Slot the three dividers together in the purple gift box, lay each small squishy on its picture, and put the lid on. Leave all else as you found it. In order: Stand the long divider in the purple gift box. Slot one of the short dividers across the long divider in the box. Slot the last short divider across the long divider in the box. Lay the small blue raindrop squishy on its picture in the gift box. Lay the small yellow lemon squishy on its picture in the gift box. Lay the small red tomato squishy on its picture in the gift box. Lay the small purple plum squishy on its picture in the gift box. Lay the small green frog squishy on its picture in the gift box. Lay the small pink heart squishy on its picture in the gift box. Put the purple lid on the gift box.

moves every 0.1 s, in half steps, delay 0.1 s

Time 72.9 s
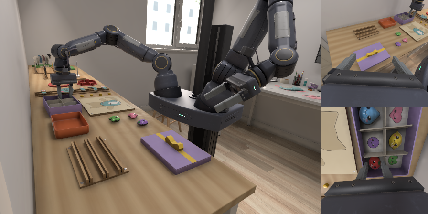C518 R388574483500600500420500440038e433492542 L544540388418557499498500600110e604448439

R527418488
R549424477
R571450465
R589478460
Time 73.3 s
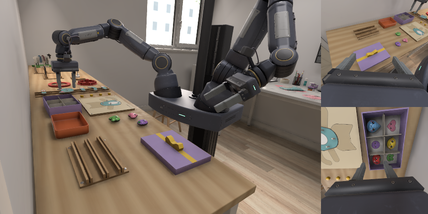C518 R393558480500600500420500440056e438483542 L544540388418557499498500600110e604448439

R594494458
R595498456
R597498456
R595498456e506486481
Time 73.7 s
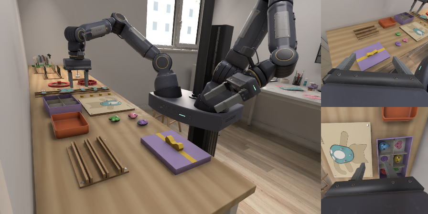C518 R413555470500600500420500440056e443477540 L544540388418557499498500600110e604448439

R594500458e504492476
R598500455e504490469
R595498456e504490465
R592498457e502492460
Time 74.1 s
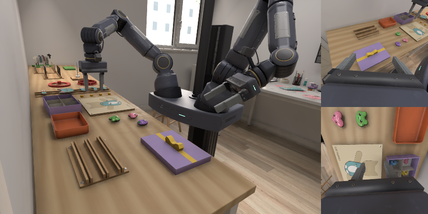C518 R434556460500600500420500440056e444473534 L544540388418557499498500600110e604448439

R594498458500498500500e502496455
R594498458e502498449
R597498456
R595498456
